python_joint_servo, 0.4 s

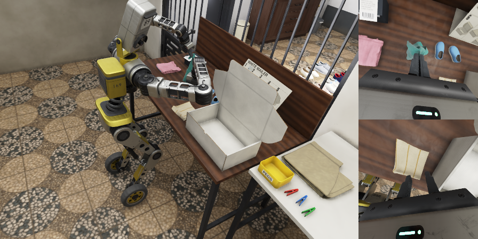R joints 102 55 -93 120 100 -93 31, 372 -205 945, 0 0 -100, 55 -83 0, 35. L joints 120 29 -107 97 90 -73 67, 531 96 1033, 48 -2 -88, -3 -100 1, 2. Torso joints 344. Base. Camera -437 -1236 1824, 44 63 -64, 86 -51 8
right.servo_j([1.783, 0.968, -1.620, 2.096, 1.738, -1.621, 0.544])
right.gripper.move(0.035)
left.servo_j([2.095, 0.502, -1.863, 1.693, 1.567, -1.275, 1.167])
left.gripper.move(0.002)
torso.move(0.344)
base.move(0.000, 0.000, 0.000)

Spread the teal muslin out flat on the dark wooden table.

left.servo_j([2.066, 0.544, -1.872, 1.828, 1.567, -1.287, 1.252])
left.gripper.move(0.001)
